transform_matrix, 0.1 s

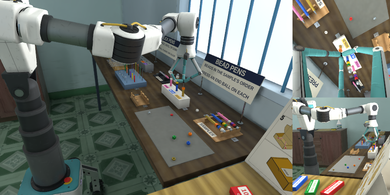R 701 -40 99, 0 0 -100, -62 79 0, 6, tips 0 -9 166, 8 5 167, -9 5 167. Base. Camera 332 -883 506, 19 87 -46, 98 -22 0
matrix: -0.785 -0.619 0.001 0.701 -0.619 0.785 0.003 -0.040 -0.003 0.002 -1.000 0.099; gripper: 0.006; thumb: 0.000 -0.009 0.166; index: 0.008 0.005 0.167; middle: -0.009 0.005 0.167
base: 0.000 0.000 0.000

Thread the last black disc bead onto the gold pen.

matrix: -0.785 -0.619 0.002 0.702 -0.619 0.785 0.004 -0.041 -0.004 0.002 -1.000 0.080; gripper: 0.000; thumb: 0.000 0.003 0.159; index: -0.008 -0.004 0.156; middle: 0.007 -0.004 0.156
